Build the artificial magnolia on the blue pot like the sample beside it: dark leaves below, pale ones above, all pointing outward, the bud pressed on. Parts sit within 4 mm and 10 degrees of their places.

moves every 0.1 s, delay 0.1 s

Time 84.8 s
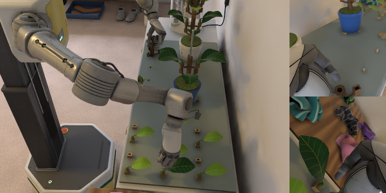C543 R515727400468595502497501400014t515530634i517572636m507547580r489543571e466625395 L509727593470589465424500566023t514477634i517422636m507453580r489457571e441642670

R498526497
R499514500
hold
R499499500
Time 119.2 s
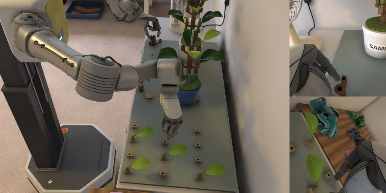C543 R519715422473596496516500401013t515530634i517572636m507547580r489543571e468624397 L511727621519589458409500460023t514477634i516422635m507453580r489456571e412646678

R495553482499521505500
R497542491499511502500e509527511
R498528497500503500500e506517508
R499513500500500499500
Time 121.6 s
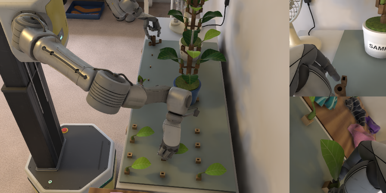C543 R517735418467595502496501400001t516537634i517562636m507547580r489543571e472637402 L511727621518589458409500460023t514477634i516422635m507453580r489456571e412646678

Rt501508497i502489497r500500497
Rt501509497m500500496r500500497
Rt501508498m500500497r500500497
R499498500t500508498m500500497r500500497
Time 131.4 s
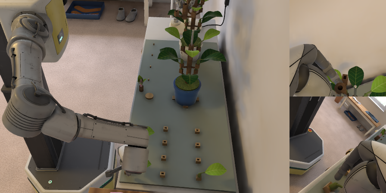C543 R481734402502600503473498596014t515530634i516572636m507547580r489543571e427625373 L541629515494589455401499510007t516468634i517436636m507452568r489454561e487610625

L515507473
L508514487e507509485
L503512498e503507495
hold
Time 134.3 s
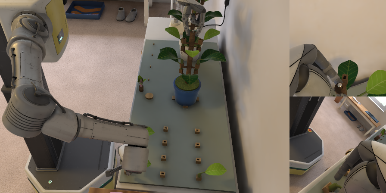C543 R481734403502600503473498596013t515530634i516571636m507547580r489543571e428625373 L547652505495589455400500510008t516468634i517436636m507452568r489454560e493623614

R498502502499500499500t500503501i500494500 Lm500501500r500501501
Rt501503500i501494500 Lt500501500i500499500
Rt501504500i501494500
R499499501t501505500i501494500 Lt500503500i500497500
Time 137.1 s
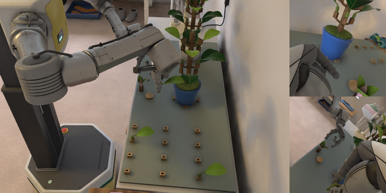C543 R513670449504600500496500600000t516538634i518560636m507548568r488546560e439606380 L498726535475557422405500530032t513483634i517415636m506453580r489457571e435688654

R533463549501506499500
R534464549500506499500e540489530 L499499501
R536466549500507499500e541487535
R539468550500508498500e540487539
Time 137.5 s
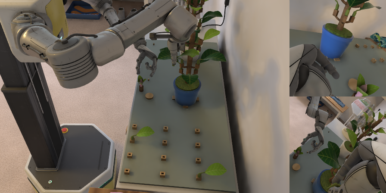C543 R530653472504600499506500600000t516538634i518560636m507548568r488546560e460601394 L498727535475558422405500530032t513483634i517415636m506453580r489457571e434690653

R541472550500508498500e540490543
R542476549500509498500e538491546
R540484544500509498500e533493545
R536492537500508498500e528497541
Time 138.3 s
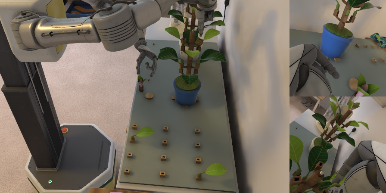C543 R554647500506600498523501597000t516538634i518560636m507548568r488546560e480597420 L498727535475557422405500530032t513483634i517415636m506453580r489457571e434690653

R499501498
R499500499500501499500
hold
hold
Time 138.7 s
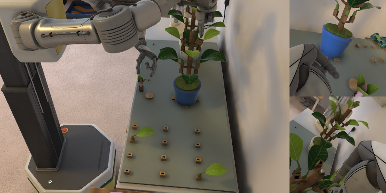C543 R555647499507600498524500597000t516538634i518560636m507548568r488546560e480597420 L498727535475558422405500530032t513483634i517415636m506453580r489457571e434690653

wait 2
R498499498 L499499498
hold
R498500498 L499499498
hold
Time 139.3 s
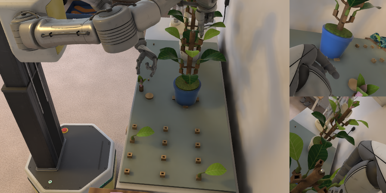C543 R554647499507600498524500597000t516538634i518560636m507548568r488546560e480597419 L498727535475558422405500530032t513483634i517415636m506453580r489457571e434690652

hold
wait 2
R499501500
R499504500t500508498
R499505500
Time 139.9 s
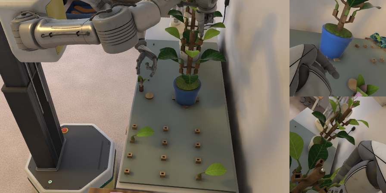C543 R554648499507600498524500597000t516538634i518560636m507548568r488546560e479598419 L498727534475558422405500530032t513483634i517415636m506453580r489457571e434690652

R499505500
R498504500
R498504500
R498504499
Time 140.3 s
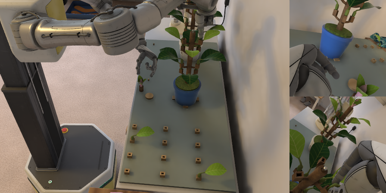C543 R554650499507600498524500597000t516538634i518559636m507548568r488546560e480599419 L498727534475558422405500530032t513483634i517415636m506453580r489457571e434690652

R499504499
R499504499
R499503500
hold
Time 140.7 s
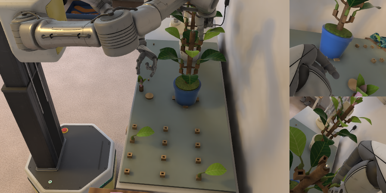C543 R555652499507600498524500597000t516538634i518559636m507548568r488546560e480600419 L498727534475558422405500530032t513483634i517415636m506453580r489457571e434690652

hold
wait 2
Rt501507498i501493497
R498500499t500503499i500497499
Rt500499500i500501500
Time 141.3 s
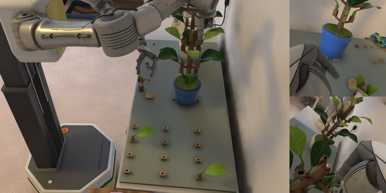C543 R555652499507600498524500597000t516537634i518560636m507548568r488546560e480600419 L498727534475558422405500530032t513483634i517415636m506453580r489457571e434690652

hold
R499499500t500499500i500501500
Rt500499500i500501500
Rt500498500i500503500
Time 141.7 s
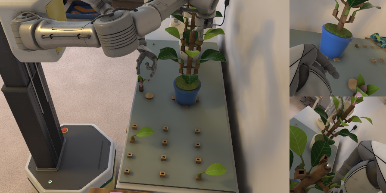C543 R555653499507600498524500597003t516536634i517561636m507548568r488546560e480600419 L498727534475558422405500530032t513483634i517415636m506453580r489457571e434690652

R498497499t499494500i499507500m500500502r500499503
R498489499t499493500i499510500m500499505r501498506
R497481498t499495500m500499504r501497507
R492479493500498501500t500499500m499499507r500498507
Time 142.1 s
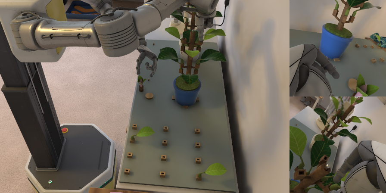C543 R554650499507600498524500597013t515529634i517570636m507548572r489545565e480599419 L498727534475558422405500530032t513483634i517415636m506453580r489457571e434690652

R485484486501496502500e492494491
R472495474501493503500m500500505r500500503
R460507464501490504500
R453520459501489504500m500500502
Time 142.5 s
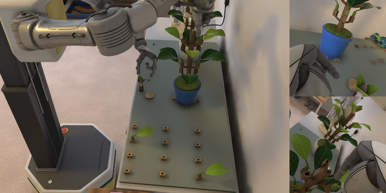C543 R546646492505600499517500599014t515529634i517572636m507547578r489543570e473598409 L498727535475557422405500530032t513483634i517415636m506453580r489457571e434690652

R452529460501488503500m500500502e472515462
R454538463501489502500e472516465
R456543467500489501500e473518469
R458548470500490501500e475519473
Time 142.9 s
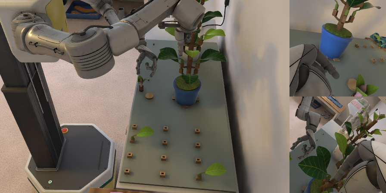C543 R528659476502600501501499600014t515529634i517572636m507547580r489543571e460604394 L498727534475558422405500530032t513483634i517415636m506453580r489457571e434690652

R461551471500491501500e477520477
R463552471500491501500e478519480
R463553471500492501500e478517482
R464552472500493501500
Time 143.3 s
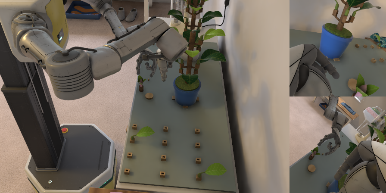C543 R512680464502600502488499599014t515529634i517572636m507547580r489543571e450611384 L498727534475558422405500530032t513483634i517415636m506453580r489457571e434690652

R465552472500493501500
R465552471500494501500
R466552471500494501500
R467553471500494501500e487516492
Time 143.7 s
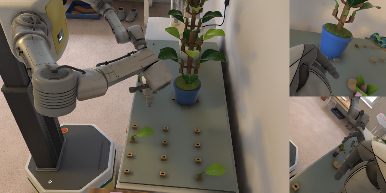C543 R500699453501600502480498598014t515529634i517572636m507547580r489543571e443617380 L498727534475558422405500530032t513483634i517415636m506453580r489457571e434690652

R468553472499495502500
R475550478499496502500
R482547485
R491538493
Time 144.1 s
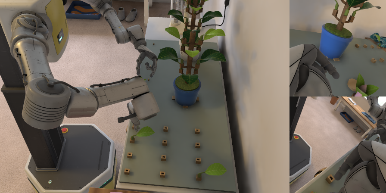C543 R486724441498600502473497596014t515529634i517572636m507547580r489543571e438627377 L498727534475558422405500530032t513483634i517415636m506453580r489457571e434690652

R496528498
R499514500
R499504501
hold
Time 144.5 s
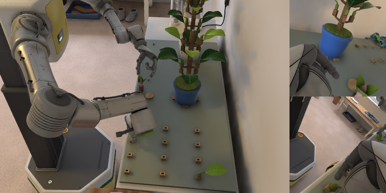C543 R485734440498600502472497596014t515529634i517572636m507547580r489543571e439631377 L498727534475558422405500530032t513483634i517415636m506453580r489457571e434690652

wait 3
R500499501
R500498502
hold
hold
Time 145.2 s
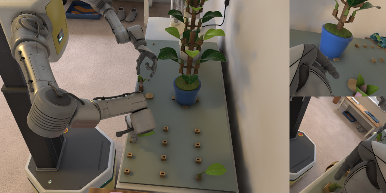C543 R485734440498600502473498596014t515529634i517572636m507547580r489543571e439631377 L498727534475558422405500530032t513483634i517415636m506453580r489457571e434690652

hold
R499502500t501504500i500495500e505499502
R499505500499500499500t501505500i500494500e505499501
Rt501505500i500493500e503501501
Rt501504500i501493500
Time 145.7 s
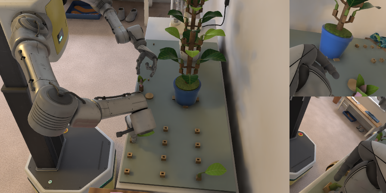C543 R485735440499600501473499596008t516533634i517568636m507547580r489543571e440631378 L498727534475558422405500530032t513483634i517415636m506453580r489457571e434690652

Rt501504500i501493500
Rt501504500i501493500
Rt500500499
Rt500504498i500494497m500500499
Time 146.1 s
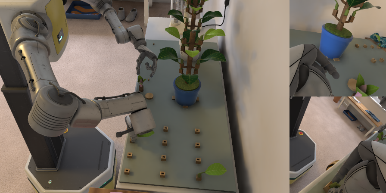C543 R485735440499600501472499596001t516536635i517562637m507547580r489543571e440631378 L498727534475558422405500530032t513483634i517415636m506453580r489457571e434690652

Rt501509497i502490495m500500497r500500497
Rt501510498m500500496
Rt501510498r500500497
Rt501509498i501491497m500500497r500500497
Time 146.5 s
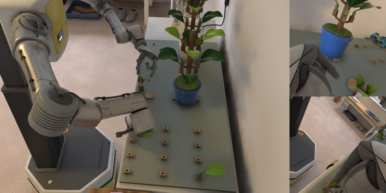C543 R485735440499600501472499596000t516537634i518561635m507547577r489543568e440631378 L498727534475558422405500530032t513483634i517415636m506453580r489457571e434690652

Rt501508497m500500497r500500497
R499498501t501508498m500500497r500500497
R499492501t500508498i501490497m500500497r500501497
R499484501
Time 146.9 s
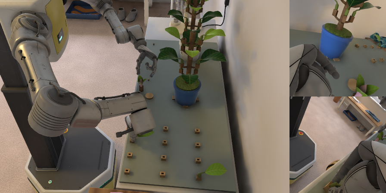C543 R485735440499600501472499596000t516538634i518561635m507547573r489543564e440630377 L498727534475558422405500530032t513483634i517415636m506453580r489457571e434690652

R500469501500501500500t500508498m500500497r500501497
R502457503500504500500
R510448509500516502500t501508497m500500497r500501498
R519445516499529504500
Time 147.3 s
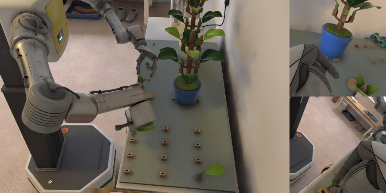C543 R486724440499600501475499597000t516537634i517560636m507547570r489545561e437625376 L498727534475558422405500530032t513483634i517415636m506453580r489457571e434690652

R527444520500538505500t500508497m500501498r500502499e492471501
R531444521501541504500t500508498
R533443521501541504500
R533443520502540503500t500508498
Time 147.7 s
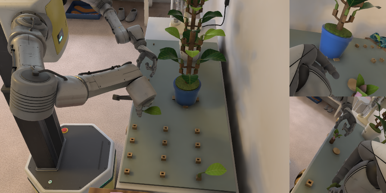C543 R498698449493600502530500595000t516537634i517560635m507548568r489547560e431611376 L498727534475558422405500530032t513483634i517415636m506453580r489457571e434690652

R534444519502539502500t500508498
R535445520502538501500t500508498
R535447522501538501500t500508498
R535449526500539500500t500508497
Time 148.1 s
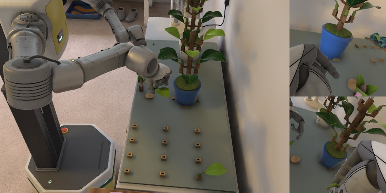C543 R512676457492599509575500566000t516537634i517560635m507548568r489547560e434605378 L498727534475558422405500530032t513483634i517415636m506453580r489457571e434690652

R534452533499542499500t500508497
R532456541497544498500t500508497e556488533
R529461547495546498500t500508498e569482550
R527465552494547499500t500508498e574476567
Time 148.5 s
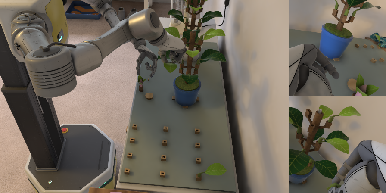C543 R524659468496599510598501520000t516538633i517560635m507548568r489547560e448602386 L498727534475558422405500530032t513483634i517415636m506453580r489457571e434690652

R524470555493547500500t500508498e573473584
R521475555492545502500t500508498e564474594
R516482549492538502500t500508498e548479589
R511490539493529502500t500508498e530480576
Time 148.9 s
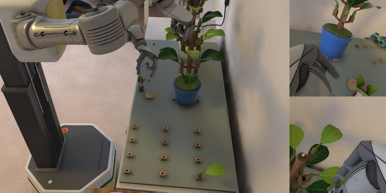C543 R535646489500600503590502456000t516538634i517560635m507548568r489547560e475592416 L499727534475558422405500530032t513483634i517415636m506453580r489457571e434690652

R505502523496518502500t500508498e514484551
R501510510498509501500t500508498e507494527
R499510501t500508498
Rt500508497
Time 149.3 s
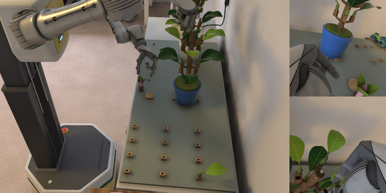C543 R538647501497600497572500431000t516538634i517560635m507548568r489547560e483585438 L498727535475557422405500530032t513483634i517415636m506453580r489457571e434690652

Rt500508497
Rt500508498
R499499500t500508498
Rt500508498
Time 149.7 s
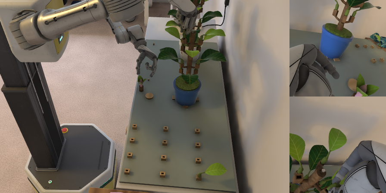C543 R539647500497600497573500431000t516538634i517560635m507548568r489547560e483586439 L498727534475557422405500530032t513483634i517415636m506453580r489457571e434690652

R499500498501500500500t500508498
R499502496502500502500t500508498
R499503496t500508498
R499504497t500508497
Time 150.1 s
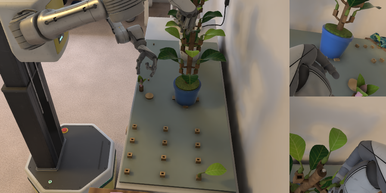C543 R539648500496600498573502431000t516538634i517560635m507548568r489547560e483586438 L498727535475557422405500530032t513483634i517415636m506453580r489457571e434690652

R498504499t500508497
R498504500t500508497
R498504500t500508498
R499505499t500508498
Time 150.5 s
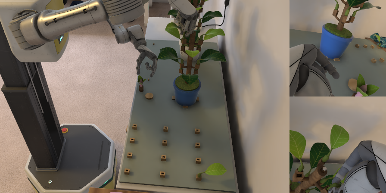C543 R539650500495600499573503431000t516538633i517560635m507548568r489547560e484587437 L498727535475557422405500530032t513483634i517415636m506453580r489457571e434690652

R499504498t499508498
R499504498t499508498
R498503499t499508498
Rt499508498
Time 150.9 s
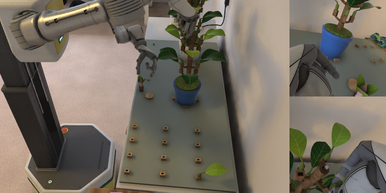C543 R539652500495600499573503431000t516538634i517560635m507548568r489547560e484589437 L498727535475557422405500530032t513483634i517415636m506453580r489457571e434690652

Rt499508498
R499499499t499508497
Rt499508497
Rt499508497
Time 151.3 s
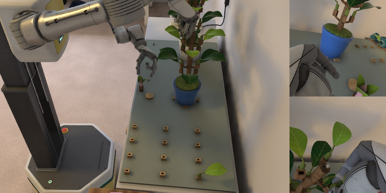C543 R539652500495600499573503431000t516538634i517560635m507548568r489547560e484589437 L498727535475557422405500530032t513483634i517415636m506453580r489457571e434690652

Rt499508498
R498500498t499508498
Rt499508498
R498499498t499508498
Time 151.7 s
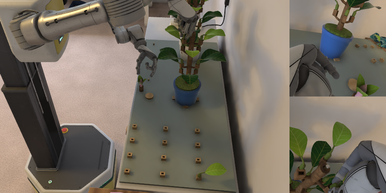C543 R538652500495600499573503431000t516537634i517560635m507548568r489547560e484589437 L498727535475557422405500530032t513483634i517415636m506453580r489457571e434690652

Rt499508498
Rt499508498
Rt499506498i501494498
R499500499t500502499i501498499
